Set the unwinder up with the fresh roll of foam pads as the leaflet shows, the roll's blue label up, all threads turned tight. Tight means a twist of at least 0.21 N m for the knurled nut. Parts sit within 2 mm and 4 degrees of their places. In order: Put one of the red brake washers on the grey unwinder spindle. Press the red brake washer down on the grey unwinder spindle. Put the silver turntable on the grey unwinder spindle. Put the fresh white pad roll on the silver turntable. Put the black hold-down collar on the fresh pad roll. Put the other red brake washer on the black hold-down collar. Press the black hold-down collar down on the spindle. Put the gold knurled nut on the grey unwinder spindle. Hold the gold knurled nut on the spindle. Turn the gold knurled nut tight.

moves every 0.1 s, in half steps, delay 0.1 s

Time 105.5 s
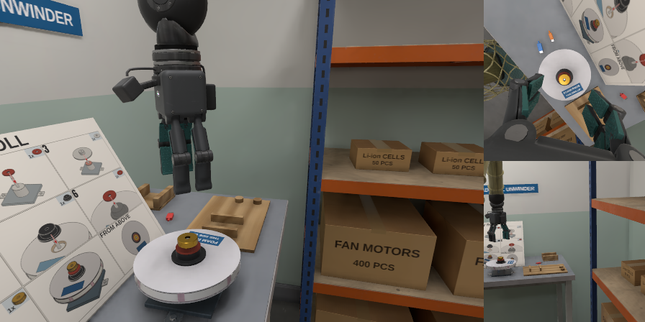C517 R477536352500600500457500590080e558391337

hold
hold
hold
hold
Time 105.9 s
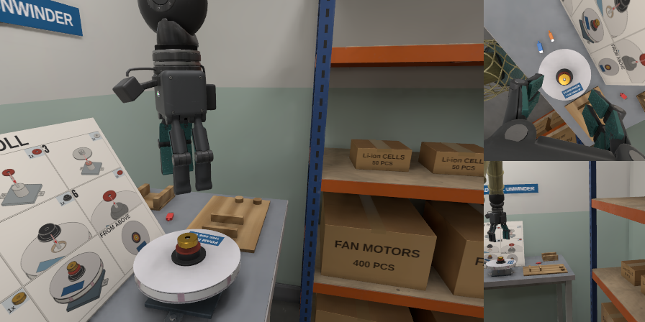C517 R477536352500600500457500590080e558391337

hold
hold
hold
hold
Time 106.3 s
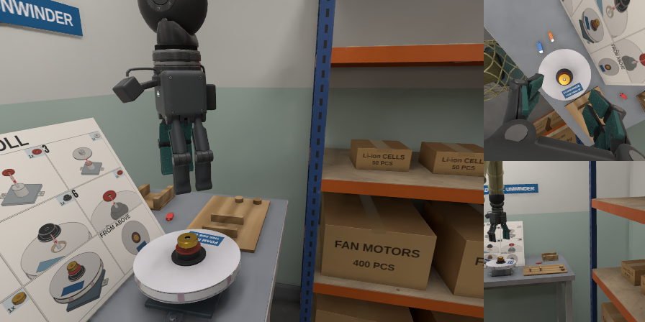C517 R477536352500600500457500590080e558391337

done
